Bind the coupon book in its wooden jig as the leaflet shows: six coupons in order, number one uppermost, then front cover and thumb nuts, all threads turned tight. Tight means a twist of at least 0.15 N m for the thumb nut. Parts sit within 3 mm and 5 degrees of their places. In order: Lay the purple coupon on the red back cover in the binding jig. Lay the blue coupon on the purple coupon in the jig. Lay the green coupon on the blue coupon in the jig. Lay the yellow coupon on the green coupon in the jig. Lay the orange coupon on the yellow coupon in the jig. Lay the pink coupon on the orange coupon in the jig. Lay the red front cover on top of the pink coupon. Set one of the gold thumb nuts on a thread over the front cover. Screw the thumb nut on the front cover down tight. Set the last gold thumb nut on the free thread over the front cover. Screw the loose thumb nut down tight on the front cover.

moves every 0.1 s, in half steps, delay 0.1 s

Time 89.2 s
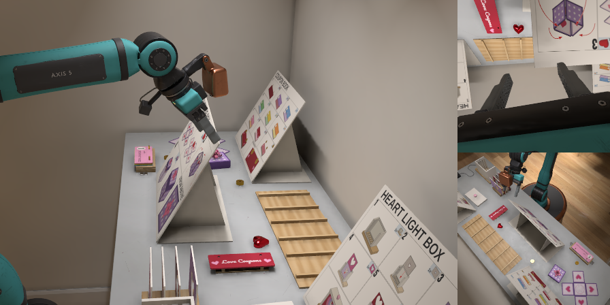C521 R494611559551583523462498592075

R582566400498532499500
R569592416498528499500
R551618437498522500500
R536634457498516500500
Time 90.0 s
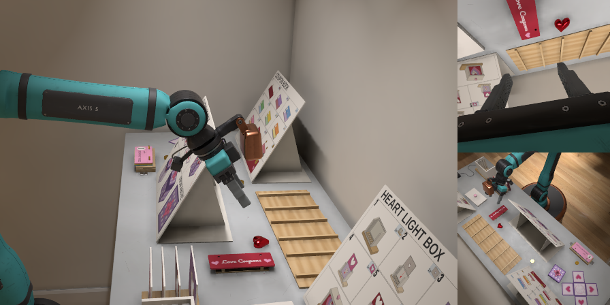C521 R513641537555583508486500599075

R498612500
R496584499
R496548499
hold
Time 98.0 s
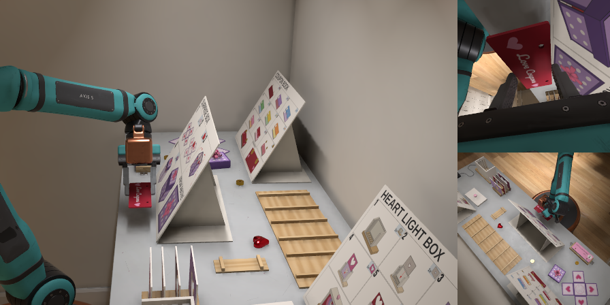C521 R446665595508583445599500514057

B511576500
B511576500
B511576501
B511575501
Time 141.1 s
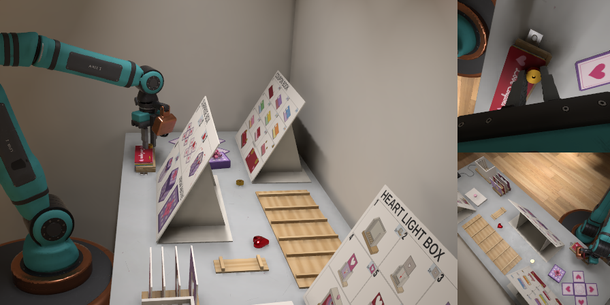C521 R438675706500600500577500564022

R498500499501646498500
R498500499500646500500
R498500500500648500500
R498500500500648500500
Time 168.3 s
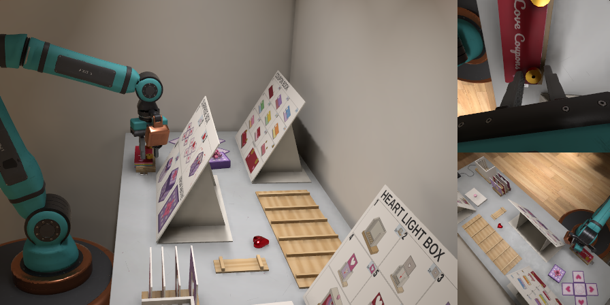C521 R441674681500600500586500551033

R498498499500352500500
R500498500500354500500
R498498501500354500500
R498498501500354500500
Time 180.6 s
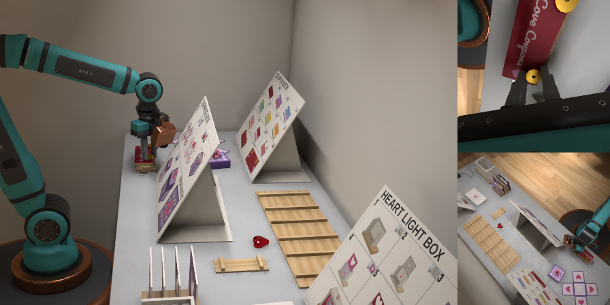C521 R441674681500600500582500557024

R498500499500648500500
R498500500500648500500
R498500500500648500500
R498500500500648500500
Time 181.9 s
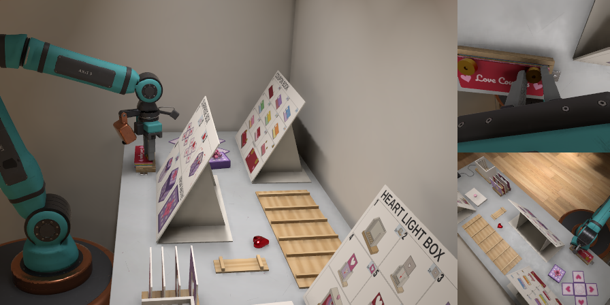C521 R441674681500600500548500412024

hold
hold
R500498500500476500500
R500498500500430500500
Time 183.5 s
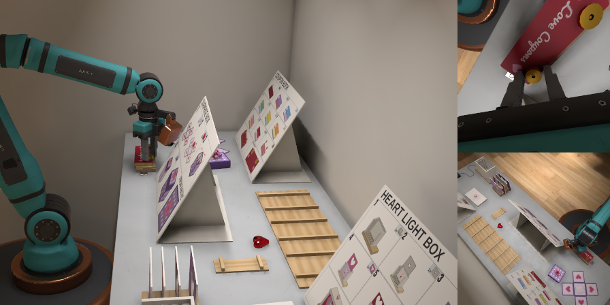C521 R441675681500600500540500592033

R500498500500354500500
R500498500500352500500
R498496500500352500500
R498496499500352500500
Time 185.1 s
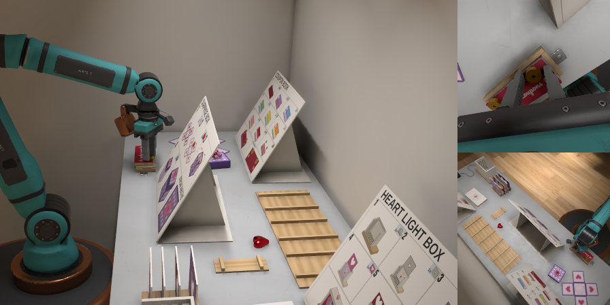C521 R441674681500600500473500404033

hold
hold
R498498500500498500479
hold
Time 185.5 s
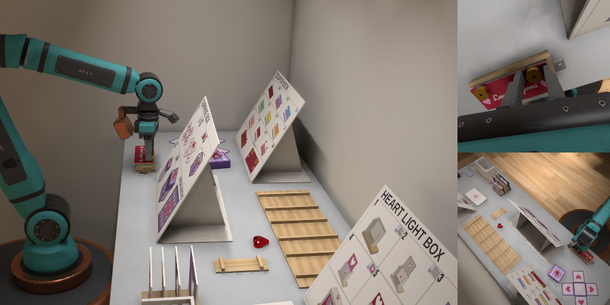C521 R441674681500600500497500400033

hold
hold
R498498498500524500500
R498498498500568500500
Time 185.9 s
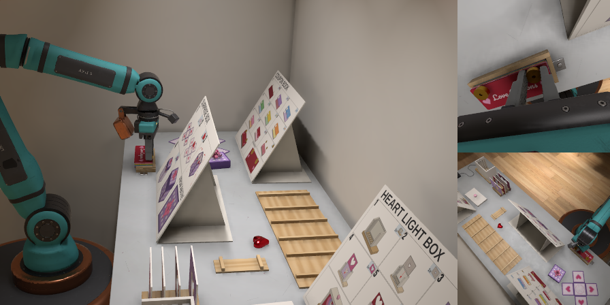C521 R441674681500600500497500400022

R498498498500610500500
R498498500500636500500
R500498500500644500500
R500498500500646500500
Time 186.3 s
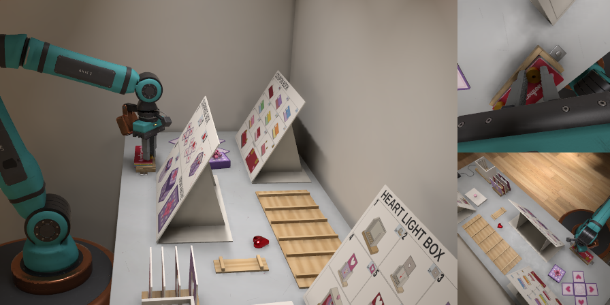C521 R441674681500600500443500418022

R500500500500648500500
R498500499500648500500
R498498499500648500500
R498500500500648500500
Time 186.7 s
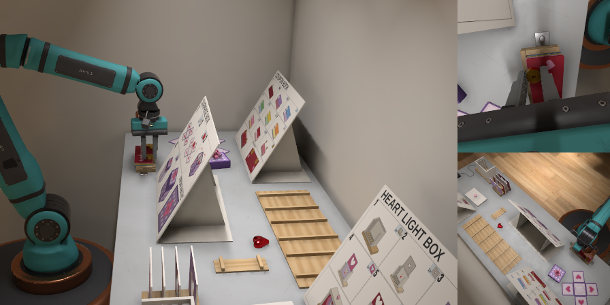C521 R441674681500600500401500486022

R498500500500648500500
R498500500500648498500
R498500501499648498500
R500500500500648500500
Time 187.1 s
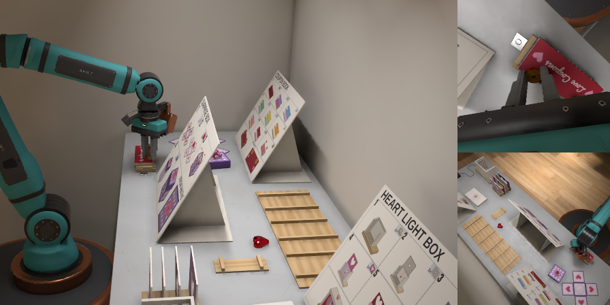C521 R441674681500600500422500563022

R500500500500648500500
R498500499500646500500
R498500499501646498500
R498500500500648498500
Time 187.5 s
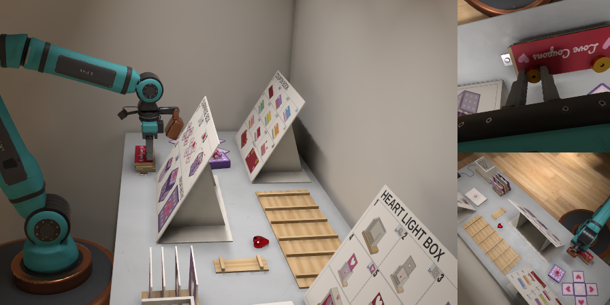C521 R441674681500600500493500600022

R500500498500648500500
R500500498500648500500
R499500498500648500500
R499500498500648500500
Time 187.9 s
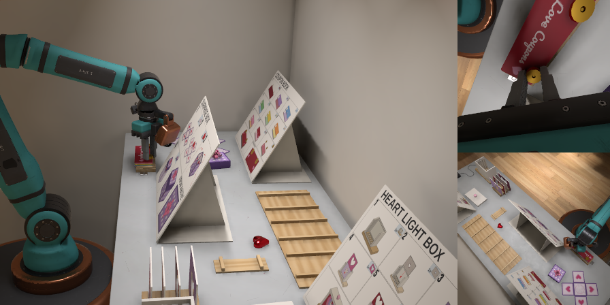C521 R441674681500600500568500573022

R498500499500648500500
R498500499500648500500
R498500499500648500500
R498500500500648500500
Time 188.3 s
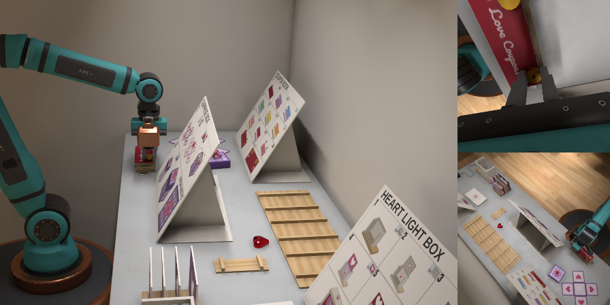C521 R441674681500600500600500499022

R498500498500646500500
R497500499500646500500
R497500499500622500500
R499500498500580500500
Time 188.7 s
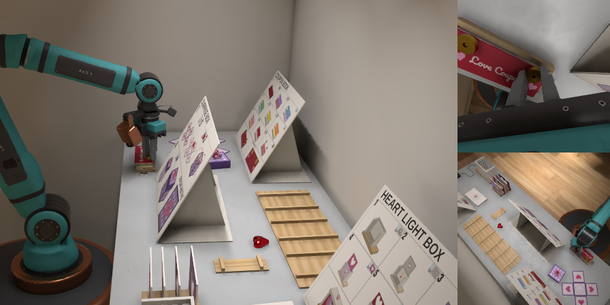C521 R441674681500600500568500427022

hold
R498500499
hold
hold
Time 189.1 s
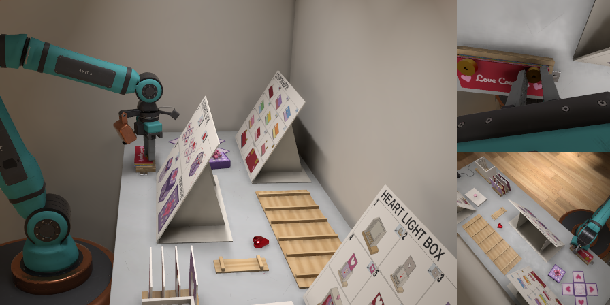C521 R441674681500600500548500412022

R498500499500500500511
hold
hold
hold
R498498499500492500500
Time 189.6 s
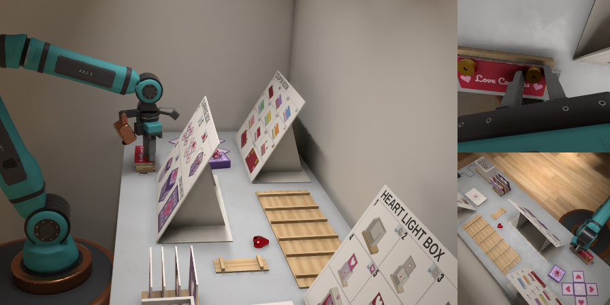C521 R441675681500600500547500412033

R498498499500454500500
R498498499500408500500
R500498500500372500500
R500498500500356500500
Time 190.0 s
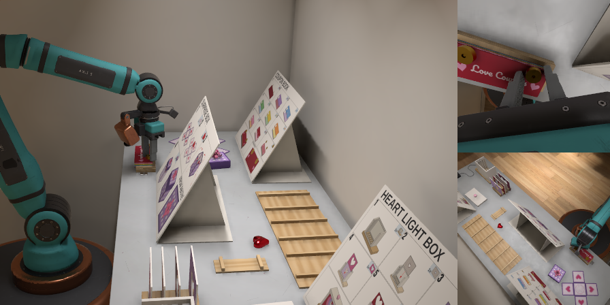C521 R441675680500600500570500429033

R498498501500354500500
R497498499500352500500
R498498499500352500500
R498498498500352498500
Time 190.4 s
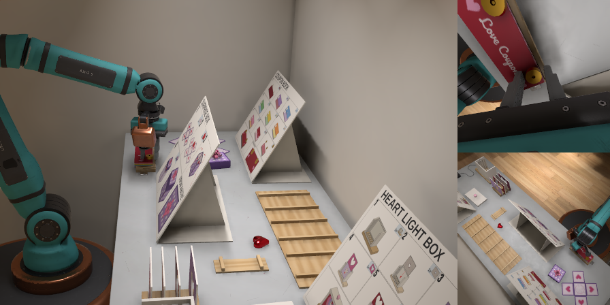C521 R441675681499600500600501502033

R498498500500354498500
R498498499501354498500
R498498499500354500500
R500498500500352500500
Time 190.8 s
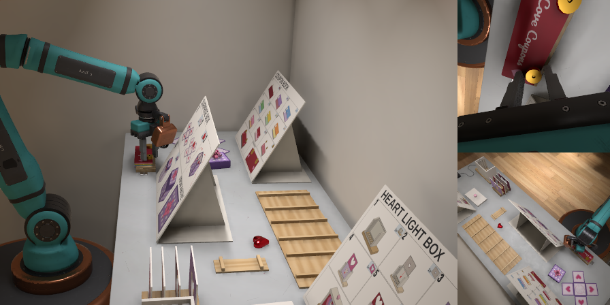C521 R441675681500600500567500575033

R500498500500352500500
R500498500500352500500
R498498498500352500500
R498498498500352500500
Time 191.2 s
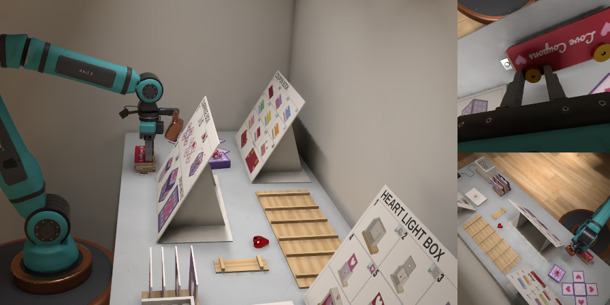C521 R442675681500600500490500600033

R498498500502352500500
R498498499502354501500
R498498499502354501500
R499498499500354500500
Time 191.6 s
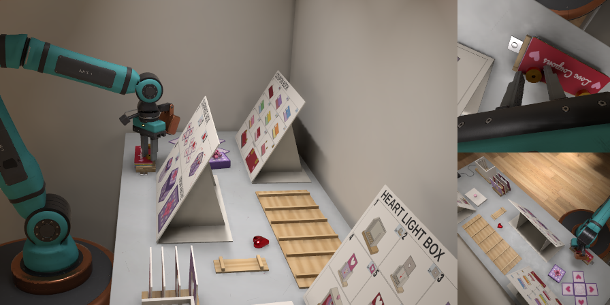C521 R441675681500600500421500561033

R499498498500352500500
R498498501500352500500
R498500500500352500500
R498500500500352500500
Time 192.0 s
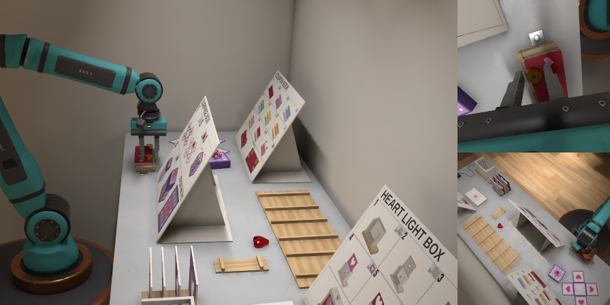C521 R441674681500600500401500483033

R500498500500352500500
R500498500499354502500
R500498500499354502500
R499498498500360500500
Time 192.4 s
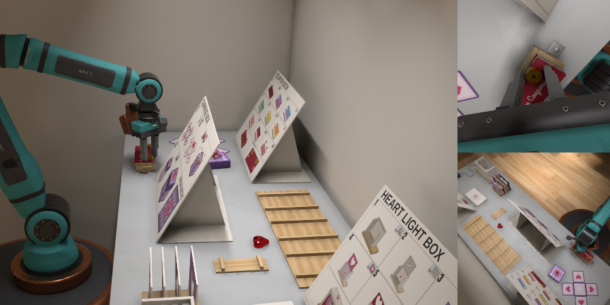C521 R441675681500600500445500416033

R497498499500398500500
R498498499500442500500
hold
R500498500500494500479
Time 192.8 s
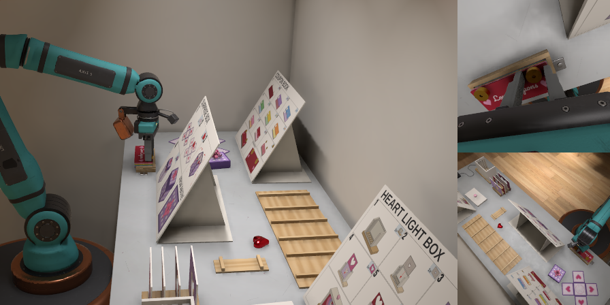C521 R441675681500600500497500400033

R500498500500500500500
hold
hold
R498498500500508500500
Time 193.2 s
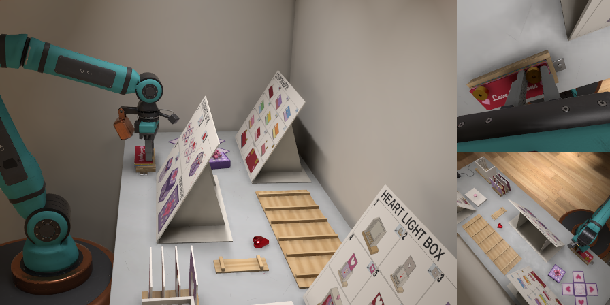C521 R441675681500600500497500400023

R498498500500546500500
R498498498500590500500
R498498498500626500500
R498498498500642500500
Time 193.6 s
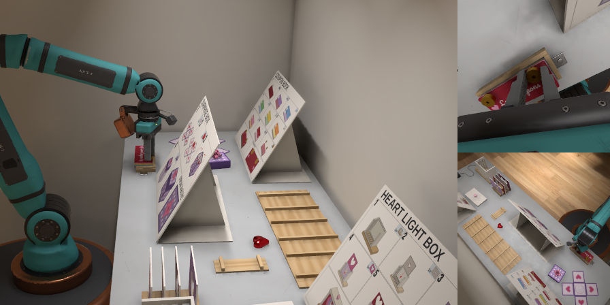C521 R441675681500600500470500405023

R497498499500646500500
R500498500500648500500
R500498500500648500500
R500500500500648500500
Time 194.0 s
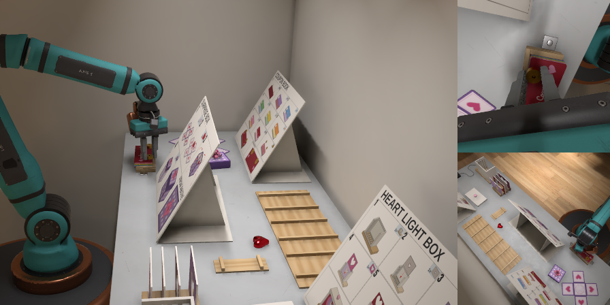C521 R441675681500600500410500456023

R498500499500648500500
R498500500500648498500
R498500500500648498500
R498500501499648498500
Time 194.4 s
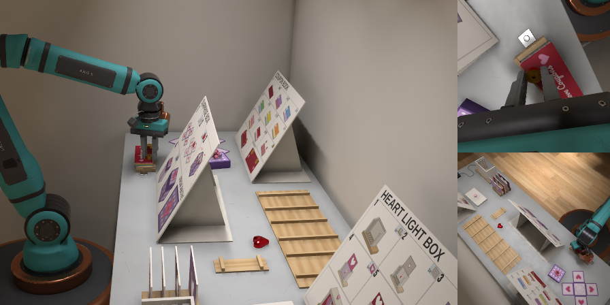C521 R441675681500600500407500537023

R497500499500646500500
R499500498500646500500
R498500499500648500500
R498500499500648500500
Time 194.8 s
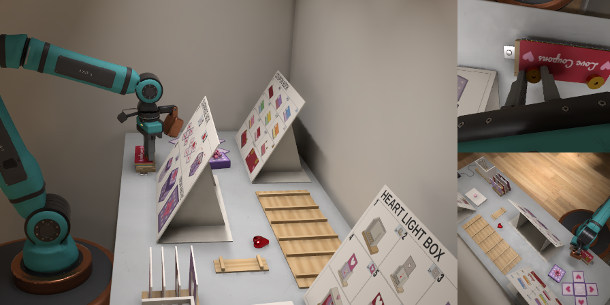C521 R441675681500600500463500593023

R498500499500648500500
R498500500500642500500
R500500500498620500500
R499498498498590501500
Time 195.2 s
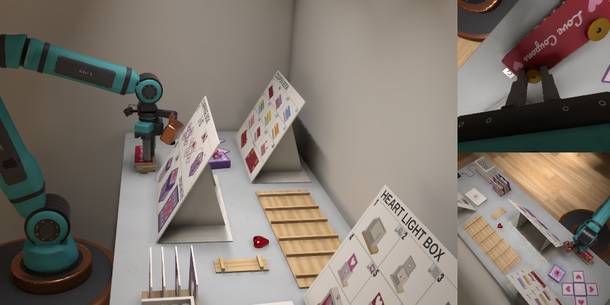C521 R441675681500600501542500591022

R499498498498568501500
R499498498500556500500
R499498498500540500500
hold
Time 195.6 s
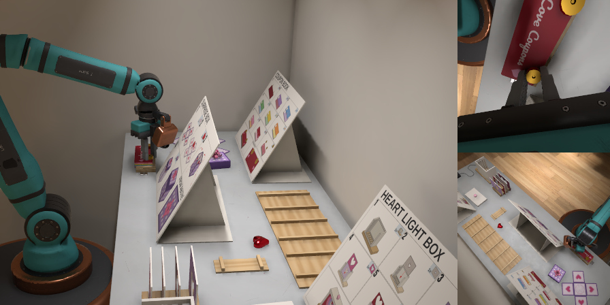C521 R441675681500600500574500568022

hold
hold
hold
R500498500498516499500
R500498500498530499500
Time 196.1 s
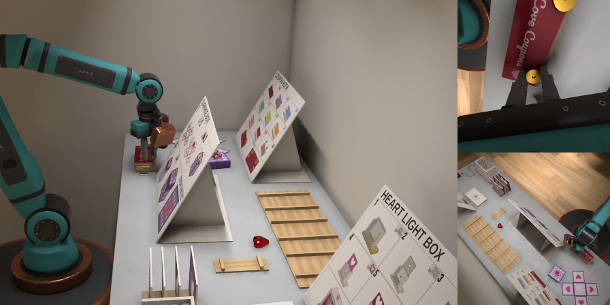C521 R441675681500600500577500563022

R500498500498542499500
R500498500500546500500
R500498500500536500500
hold
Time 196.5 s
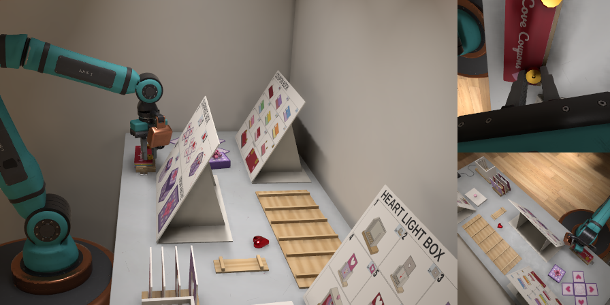C521 R441675681500600500587500549022

hold
hold
hold
R500498500501502498521
